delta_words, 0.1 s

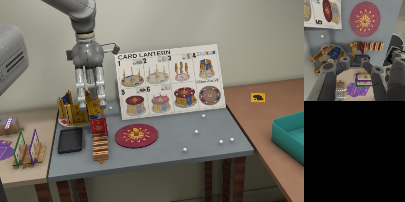R -226 535 1106, 0 100 -6, 14 -6 -99, 0, tips 0 -12 175, 30 111 168, 0 8 177, -30 111 168. Camera 688, -3 46 89, 100 6 0

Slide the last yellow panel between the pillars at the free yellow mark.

R left 25 up 35 away 37 tipaway 0t500508497i500492505m500488494r500492505
